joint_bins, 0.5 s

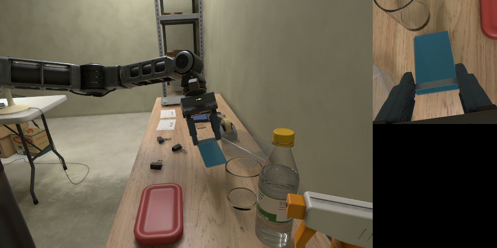R joints 53 75 73 69 88 76 55, 263 -705 98, -51 -16 -84, -16 98 -9, 54. Torso joints 253. Camera -290 -642 361, 93 -2 -36, -4 -100 -5

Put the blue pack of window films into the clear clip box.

157 168 148 88 157 141 100 137 128
